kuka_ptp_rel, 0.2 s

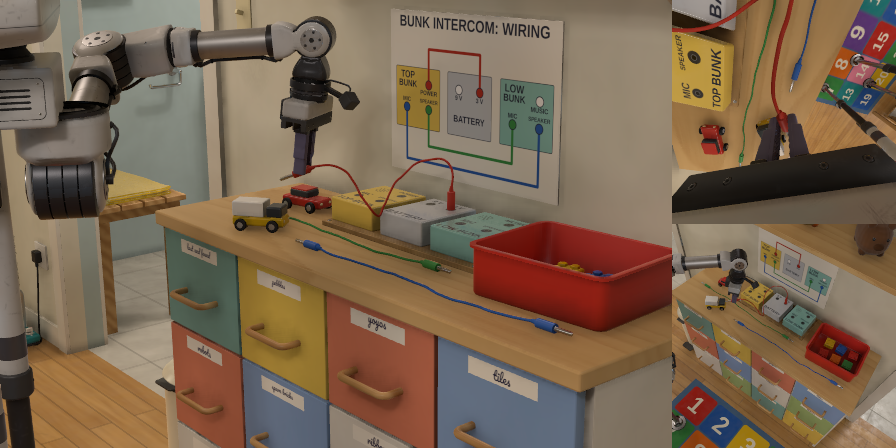R joints -87 110 81 103 70 101 15, 619 267 137, -11 6 -99, -54 -84 1, 12. Torso joints 513. Camera 355 -1615 548, 16 95 -26, 98 -17 -2

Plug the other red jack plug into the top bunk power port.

PTP_REL {A1 -2.40, A2 -2.32, A3 -2.97, A4 -1.55, A5 0.21, A6 -7.58, A7 -7.92}
GRIP(0.0)
